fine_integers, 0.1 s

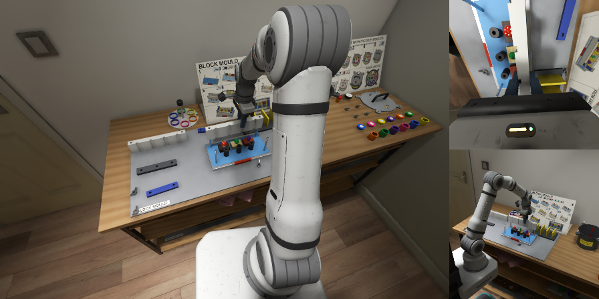R 577 11 142, 0 0 -100, 98 21 0, 22. Base. Camera 0 142 678, 63 -6 -77, -10 -99 0
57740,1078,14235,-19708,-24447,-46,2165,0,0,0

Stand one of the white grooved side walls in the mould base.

57755,1079,11510,-19687,-24465,-70,1151,7,0,4
